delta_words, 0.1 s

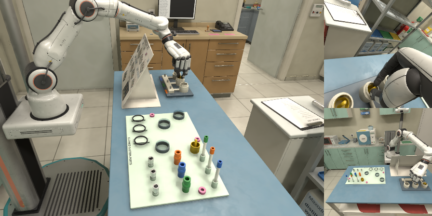R 125 464 1144, 4 100 -4, 77 -6 -64, 0, tips 21 52 175, 23 83 177, 9 63 94, -14 59 84, -31 57 76. Base. Camera 541, 2 52 86, 100 -4 0

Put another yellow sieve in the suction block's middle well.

R right 0 tipaway 0 open 17t500487502i498508501m500500506r500499506l500499504 B500500500
